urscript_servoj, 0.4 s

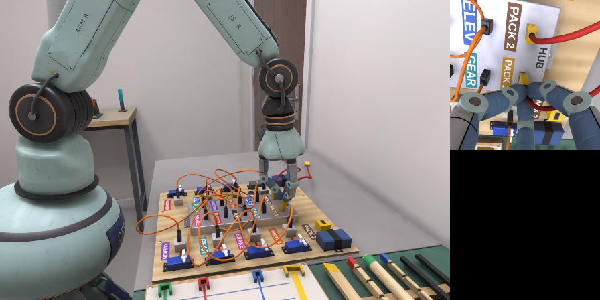R joints 13 22 112 3 34 5, 441 -109 68, 7 -2 -100, 93 -35 7, 2, tips 0 -7 147, 9 6 147, -8 5 148. Torso joints 270. Base. Camera 227 -670 367, 15 94 -31, 99 -17 -4
servoj([0.2324, 0.3911, 1.9520, 0.0520, 0.5906, 0.0914])
rq_move(251)
set_thumb([0.000, -0.007, 0.147])
set_index([0.009, 0.006, 0.147])
set_middle([-0.008, 0.005, 0.148])
set_torso([0.270])
set_base([0.000, 0.000, 0.0000])

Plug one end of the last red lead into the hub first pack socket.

servoj([0.2337, 0.4377, 1.8974, 0.0552, 0.6693, 0.0878])
rq_move(254)
set_thumb([0.000, -0.008, 0.147])
set_index([0.000, 0.000, 0.144])
set_middle([-0.005, 0.002, 0.145])
set_base([0.000, 0.000, -0.0001])
